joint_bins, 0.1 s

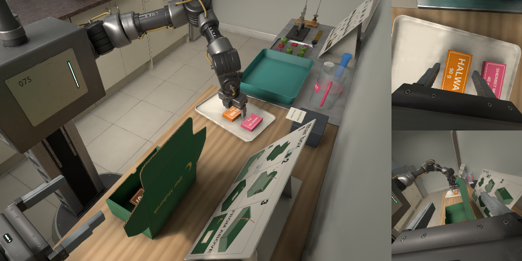R joints 59 56 -29 101 -52 41 -108, 535 -230 314, 12 99 -8, 99 -12 1, 110. L joints 111 40 -134 93 -72 -2 36, 553 474 23, 7 35 -93, 98 -21 0, 77. Torso joints 677. Base. Camera 843 -318 724, -37 60 -71, 85 52 0

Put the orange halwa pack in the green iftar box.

128 128 128 128 128 128 128 255 128 128 128 128 128 128 128 85 128 128 128 128
